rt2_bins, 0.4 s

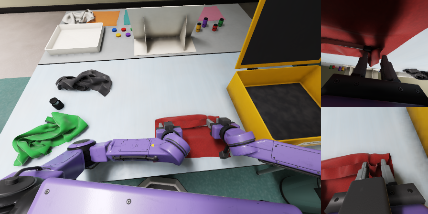R 430 -203 36, 70 13 -71, 18 -98 -1, 34. L 389 10 37, 68 16 -71, -20 98 2, 34. Base. Head 6 57. Camera 119 7 614, 54 5 -84, 10 -100 0

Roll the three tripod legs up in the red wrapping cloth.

0 128 128 159 128 128 128 163 128 129 158 128 128 128 163 128 128 128 128 128
